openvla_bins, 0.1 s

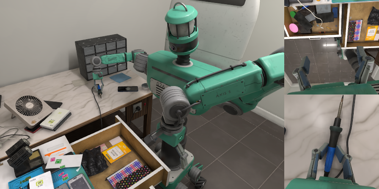R -328 -38 1485, 8 97 23, -96 13 -24, 20. L 84 204 651, -2 83 56, -73 -40 56, 116. Base. Camera 824, 2 -83 -55

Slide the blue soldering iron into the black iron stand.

127 121 115 130 132 132 0 128 128 128 128 128 128 255 128 128 128
